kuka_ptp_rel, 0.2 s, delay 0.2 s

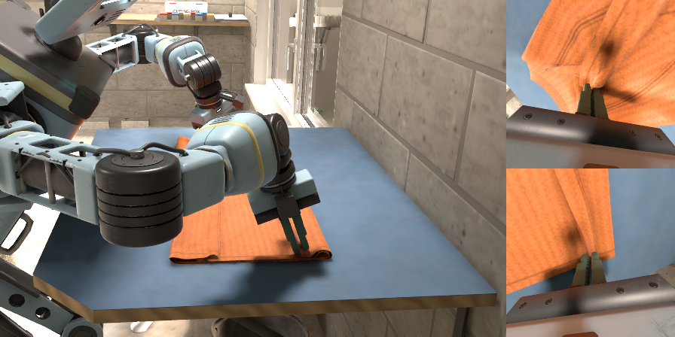R joints 131 51 -95 111 -105 78 -28, 568 -240 826, 34 1 -94, 94 0 34, 6. L joints 140 61 -103 127 -102 91 18, 474 304 830, 24 21 -95, -71 -63 -31, 3. Torso joints 273. Base. Camera 359 -1126 1302, 13 93 -35, 99 -13 3

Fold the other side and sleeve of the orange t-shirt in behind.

R: PTP_REL {A1 0.02, A2 -0.41, A3 0.17, A4 -1.13, A5 1.46, A6 0.49, A7 -0.94}
R: GRIP(7.3)
L: PTP_REL {A1 1.20, A2 -0.84, A3 1.70, A4 -3.93, A5 3.28, A6 -0.19, A7 -7.66}
L: GRIP(0.4)
